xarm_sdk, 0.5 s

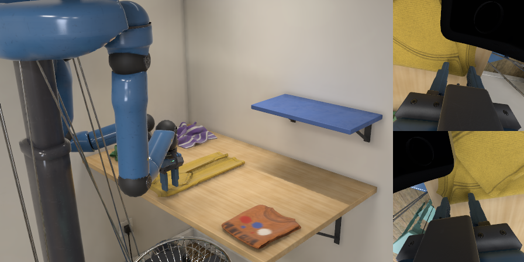R 307 -65 39, 0 0 -100, 100 1 0, 40. L 302 61 37, 0 0 -100, -100 -2 0, 40. Base. Camera -617 -1297 815, 62 71 -34, 75 -67 -4
right.set_servo_cartesian([306.8, -65.3, 38.8, 179.9, -0.1, 90.7])
right.set_gripper_position(360)
left.set_servo_cartesian([302.2, 60.9, 37.2, -179.8, -0.2, -88.7])
left.set_gripper_position(360)
base.move(0.0, 0.0, 0.0)

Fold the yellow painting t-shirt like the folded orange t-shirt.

right.set_servo_cartesian([302.9, -65.3, 36.0, 180.0, -0.1, 89.8])
left.set_servo_cartesian([302.0, 61.2, 35.9, -179.6, 0.0, -89.8])
base.move(0.0, 0.1, 0.0)
